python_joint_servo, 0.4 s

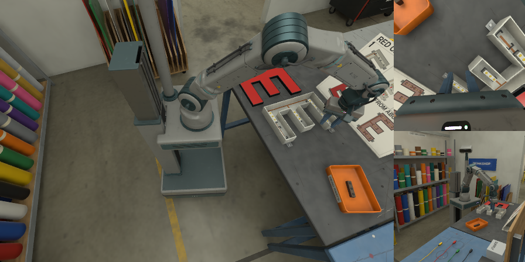R joints 29 35 25 91 -17 57 -61, 601 -114 87, 1 0 -100, -88 48 0, 30. Torso joints 488. Base. Camera 75 -504 749, -2 50 -86, 100 -4 -5
arm.servo_j([0.513, 0.619, 0.438, 1.583, -0.293, 1.000, -1.063])
arm.gripper.move(0.030)
torso.move(0.488)
base.move(0.000, 0.000, 0.000)

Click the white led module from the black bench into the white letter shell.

arm.servo_j([0.315, 0.565, 0.418, 1.669, -0.266, 0.968, -0.743])
arm.gripper.move(0.033)
